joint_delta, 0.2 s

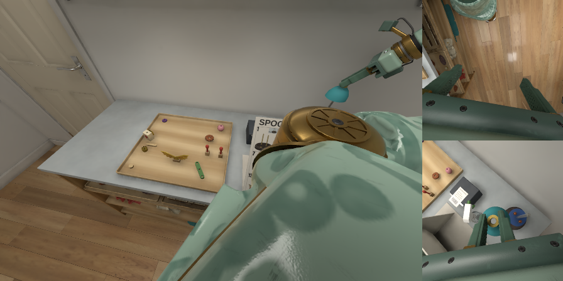R joints 95 144 -72 74 -99 108 -91, 1 -736 318, 53 -10 -84, -17 -98 0, 21. L joints 141 62 -111 127 154 -114 100, 349 264 326, 0 0 -100, 0 100 0, 110. Torso joints 336. Base. Head -55 48. Camera 111 -65 550, 38 -55 -74, -82 -57 0

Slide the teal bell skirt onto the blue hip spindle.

R471498514404495508487494 L498499500500498501500500 B500500500
